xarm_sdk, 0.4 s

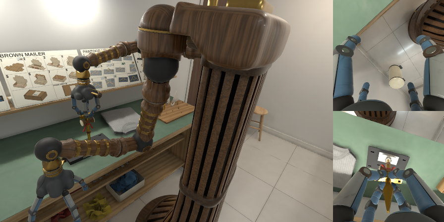R 569 224 262, 0 0 -100, 63 77 0, 18, tips 0 -20 177, 14 -2 175, -8 17 176, -19 2 177. L 305 550 67, 0 0 -100, 0 -100 0, 195, tips 0 110 179, 110 0 179, 0 -110 179, -110 0 179. Base. Camera -283 774 791, 47 -76 -45, -82 -56 10
right.set_servo_cartesian([568.6, 223.7, 261.6, -179.9, -0.2, 140.7])
right.set_gripper_position(77)
right.move_thumb(0.0, -20.0, 177.1)
right.move_index(14.0, -1.8, 175.0)
right.move_middle(-8.0, 17.2, 176.0)
right.move_ring(-18.6, 2.5, 177.0)
left.set_servo_cartesian([305.3, 549.7, 66.8, -180.0, 0.1, 0.0])
left.set_gripper_position(850)
left.move_thumb(0.0, 109.7, 178.9)
left.move_index(109.8, 0.0, 178.8)
left.move_middle(0.0, -109.8, 178.8)
left.move_ring(-109.8, 0.0, 178.8)
base.move(0.0, 0.0, 0.0)

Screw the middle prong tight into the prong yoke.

right.set_servo_cartesian([569.9, 223.5, 264.5, -179.9, -0.3, 141.4])
right.set_gripper_position(11)
right.move_thumb(-2.0, 2.0, 162.1)
right.move_index(-8.1, 13.2, 159.0)
right.move_middle(12.3, -9.9, 157.1)
right.move_ring(11.5, -15.6, 155.9)
left.set_servo_cartesian([305.4, 549.7, 66.7, -179.9, 0.1, 0.0])
base.move(0.1, -0.2, 0.0)
